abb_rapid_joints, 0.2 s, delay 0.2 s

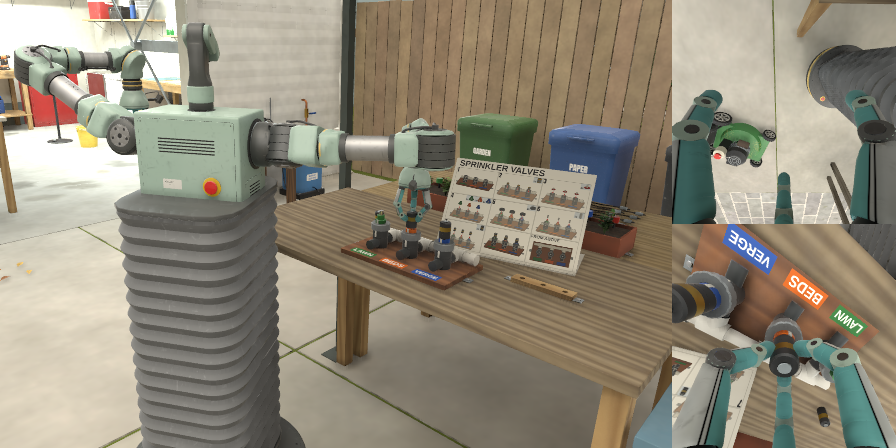R joints 70 100 -73 118 -121 105 104, 286 -519 141, 0 0 -100, 47 88 0, 25, tips 0 -20 146, 18 10 146, -18 11 146. L joints -10 116 26 120 -95 107 -86, 334 384 313, 0 0 -100, 0 -100 0, 142, tips 0 82 147, 71 -41 147, -71 -41 147. Torso joints 401. Base. Camera -1280 -650 644, 92 21 -32, 23 -97 2
T_ROB_R: MoveAbsJ [70.3,99.6,-72.6,118.5,-121.0,104.9,104.1], vmax, fine, tool0;
T_ROB_R: g_MoveTo 24.9;
T_ROB_R: Set_thumb [0.0,-19.9,145.7];
T_ROB_R: Set_index [18.1,9.9,145.7];
T_ROB_R: Set_middle [-17.8,10.6,145.8];
T_ROB_L: MoveAbsJ [-9.8,116.4,25.7,120.4,-94.7,107.5,-86.0], vmax, fine, tool0;
T_ROB_L: g_MoveTo 142.1;
T_ROB_L: Set_thumb [0.0,82.0,146.6];
T_ROB_L: Set_index [71.1,-41.1,146.5];
T_ROB_L: Set_middle [-71.1,-41.0,146.5];
Set_torso [400.6];
Set_base [0.0,0.0,0.0];

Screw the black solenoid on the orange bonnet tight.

T_ROB_R: MoveAbsJ [67.0,99.8,-69.5,118.5,-120.2,104.2,79.1], vmax, fine, tool0;
T_ROB_R: g_MoveTo 32.5;
T_ROB_R: Set_thumb [0.0,-24.7,145.4];
T_ROB_R: Set_index [21.8,12.6,145.4];
T_ROB_R: Set_middle [-21.6,13.0,145.4];
T_ROB_L: MoveAbsJ [-9.9,116.4,25.7,120.4,-94.6,107.4,-85.9], vmax, fine, tool0;
